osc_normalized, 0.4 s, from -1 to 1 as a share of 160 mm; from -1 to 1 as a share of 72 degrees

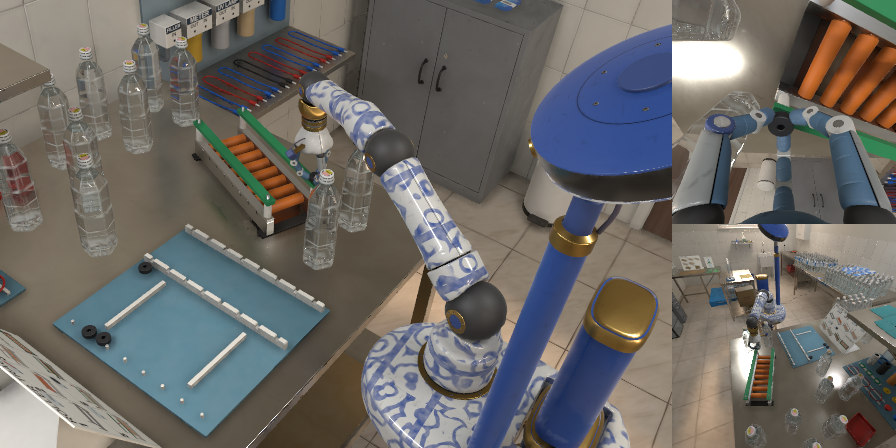R 606 -276 135, -5 -3 -100, 85 -53 -2, 22, tips 0 -21 145, 14 7 145, -18 10 145. Base. Camera -124 909 1200, 36 -66 -66, -83 -55 9

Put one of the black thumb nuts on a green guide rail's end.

[-0.005, -0.003, 0.006, 0.000, 0.020, 0.086, 0.61, 0.000, -0.068, 0.024, 0.069, 0.035, 0.029, -0.077, 0.057, 0.034, 0.000, 0.000, 0.000]
